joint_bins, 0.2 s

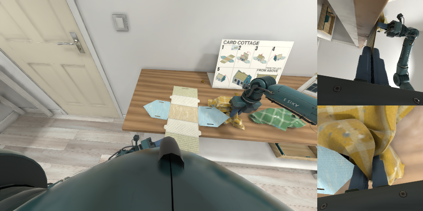R joints 60 58 -70 84 -103 81 24, 489 -368 34, 0 3 -100, 0 -100 -3, 8. L joints -2 33 -52 101 -12 19 -60, 333 -16 3, 48 -88 0, 0 0 100, 1. Torso joints 420. Base. Head 4 49. Camera 107 6 524, 65 5 -76, 8 -100 0

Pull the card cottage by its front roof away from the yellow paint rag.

128 128 128 128 128 128 128 9 128 128 128 128 128 128 128 0 128 128 128 128 128 128
